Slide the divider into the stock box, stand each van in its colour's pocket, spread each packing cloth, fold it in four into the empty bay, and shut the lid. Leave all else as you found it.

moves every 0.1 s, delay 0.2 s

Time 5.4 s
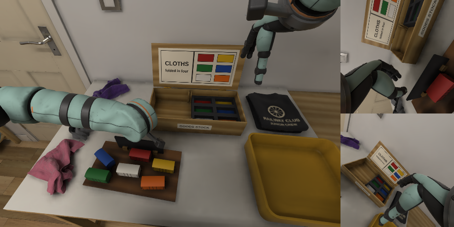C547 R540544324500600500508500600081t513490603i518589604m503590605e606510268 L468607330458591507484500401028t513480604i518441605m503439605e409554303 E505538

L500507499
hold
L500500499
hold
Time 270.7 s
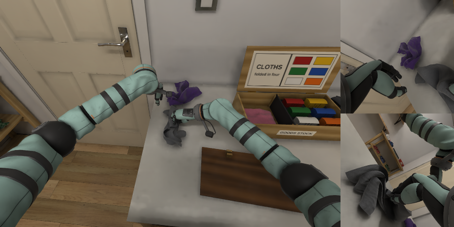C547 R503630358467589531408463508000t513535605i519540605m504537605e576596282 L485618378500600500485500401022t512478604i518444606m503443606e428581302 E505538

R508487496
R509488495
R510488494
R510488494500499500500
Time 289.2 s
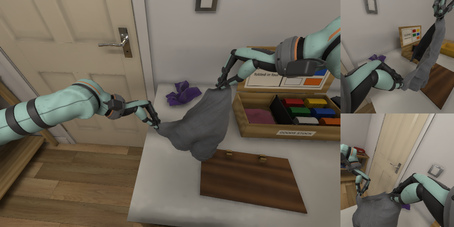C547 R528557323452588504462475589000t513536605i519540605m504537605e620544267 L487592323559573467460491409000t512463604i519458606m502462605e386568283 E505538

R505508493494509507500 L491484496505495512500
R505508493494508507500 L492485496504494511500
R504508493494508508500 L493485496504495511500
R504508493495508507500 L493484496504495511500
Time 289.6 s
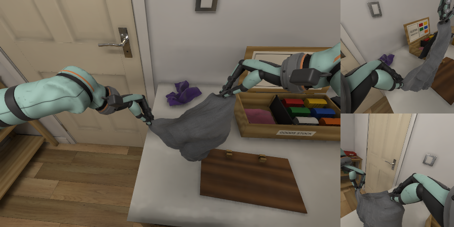C547 R530561320441581502478482596000t513536605i519540605m504537605e624546260 L482585322547586479471492404000t512463604i519458606m502462605e385556285 E505538

R503508494495507507500 L494485496504495510500
R502508494495507507500 L496485496504495510500
R502508494495507506500 L496486496504496509500
R501507494495507506500 L497486496504496509500
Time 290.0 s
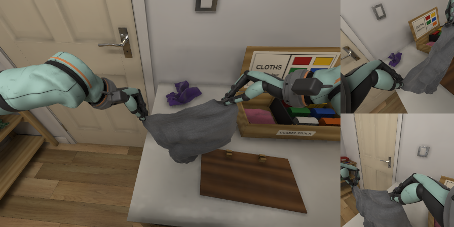C547 R531565318433574503491488599000t513536605i518540605m504536605e626547256 L479579321534593488480494402000t512463604i519458606m502462605e387547287 E505538

R500507494495506505500 L497488496503496508500
R500506495496505505500 L498488497503496507500
R500505495497505505500 L498489497503497507500
R500505496497505504500 L498490497502497507500
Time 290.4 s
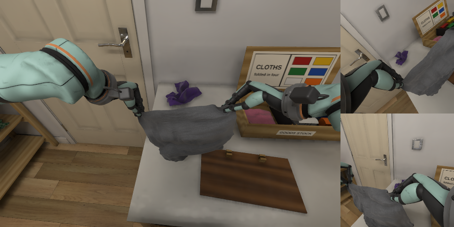C547 R532568316428569504501494600000t513536605i518541605m504536605e627549254 L478575320524597494486497401000t512463604i519458606m502462605e389541289 E505538

R500504496497504503500 L498491498502497505500
R500503496497503502500 L499493498502498504500
L499496498
R499499499
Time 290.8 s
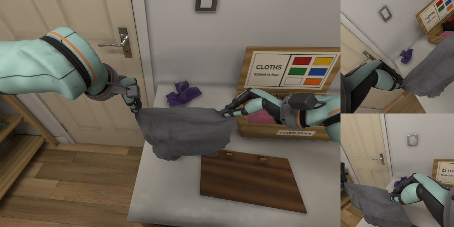C547 R532571315424565506507499600000t513536605i518541605m504536605e628551253 L477571320515599498491500400000t512463604i519458606m502462605e393535291 E505538

hold
hold
hold
hold
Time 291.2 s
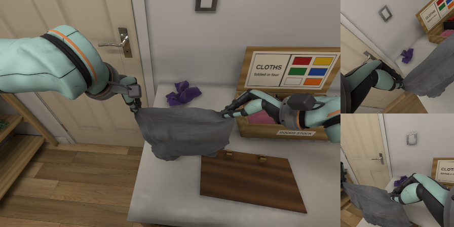C547 R531571315424565506508500600000t513536605i518541605m504536605e628551253 L477571319514599499491500400000t512463604i519458606m502462605e394534291 E505538

hold
hold
hold
hold
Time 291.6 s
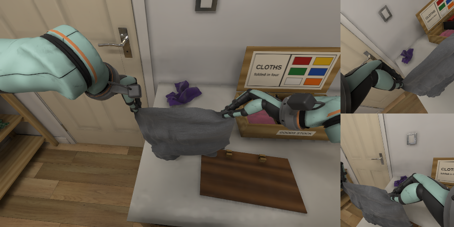C547 R531571315424565506508500600000t513536605i518541605m504536605e628551253 L477571319514599499491500400000t512463604i519458606m502462605e394534291 E505538

hold
hold
hold
hold
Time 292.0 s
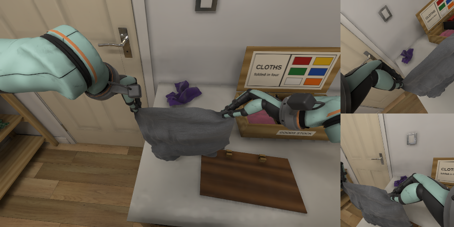C547 R531571315424565506508500600000t513536605i518541605m504536605e628551253 L477571319514599499491500400000t512463604i519458606m502462605e394534291 E505538

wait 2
R500500495 L500500494499500500500
R501503490498500500500 L500502489498500500500
R502505483497500500500e502502492 L499505484497500499500
R502507480496500499500e502521493 L499508481495499499500
R501510484495500498500e496553501 L500510484495500499500
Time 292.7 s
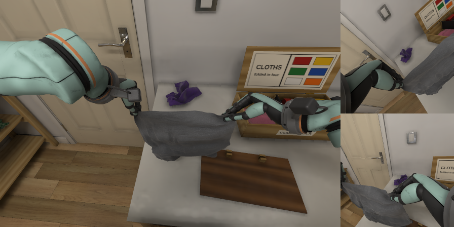C547 R532572311424565505508503600000t513536605i518541605m504536605e629551250 L477572315515599496491497400000t512463604i519458606m502462605e393534291 E505538

R500511489495499498500e478595510 L501511490495500499500
R503513497496500498500e463602510 L500514498496500500500
R505516509497501498500e470561506 L501515510497500500500
R502516516497500497500e484523507 L501516517497500500500
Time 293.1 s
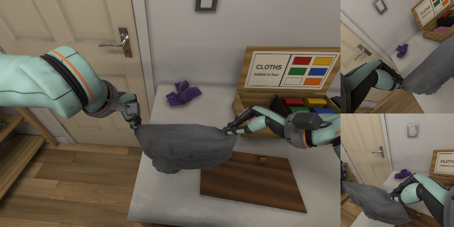C547 R533578306426567500508509599000t513536605i518541605m504536605e621584252 L477578311516598489492490401000t512463604i519458606m502462605e393536291 E505538

R500516518497500497500 L500517518497500500500
R501516518497500497500 L501517518497500500500
R502516518497500498500 L501517519497500500500
R502517519496500498500 L501517519497500500500
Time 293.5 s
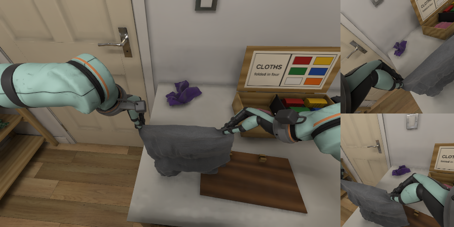C547 R534586314428570496508514599000t514536605i518541605m504536605e616591255 L478586319516597484492485402000t512462604i519458606m502462605e394543293 E505538

R501517518496499498500 L501517518497500501500
R501517518497499498500 L501517518497500501500
R501517518497500498500 L501518518497500500500
R501517517496500498500e489506509 L501518518497500500500
